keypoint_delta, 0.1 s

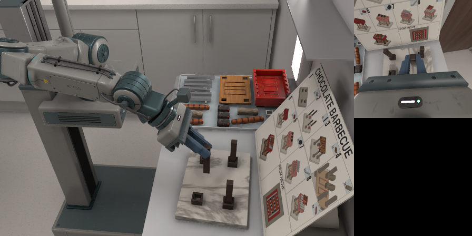R 38 579 583, 71 69 -14, -19 0 -98, 15. Base. Camera 1637, -3 63 77, 100 5 0

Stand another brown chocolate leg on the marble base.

R478521475498500485503500514 B500500500
